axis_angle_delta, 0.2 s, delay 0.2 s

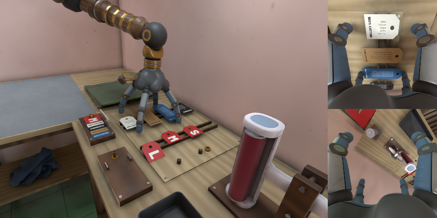R 645 -424 317, 0 0 -100, 0 100 0, 195, tips 0 -110 179, 109 0 179, 0 109 179, -109 0 179. L 564 172 22, -9 -1 -100, -76 65 6, 195, tips 0 108 179, 110 0 178, 1 -116 175, -117 1 175. Camera 304 -397 365, 44 77 -45, 87 -48 3

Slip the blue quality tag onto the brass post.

right position: 0.0 0.0 0.0; rotation: -0.68 -0.74 -0.01 0.1
left position: 0.0 0.0 0.5; rotation: 0.11 0.99 -0.09 0.1; gripper: 19.4; thumb: 0.0 0.7 -0.4; index: -0.7 0.0 0.1; middle: 0.0 0.7 0.3; ring: 0.9 -0.1 0.4
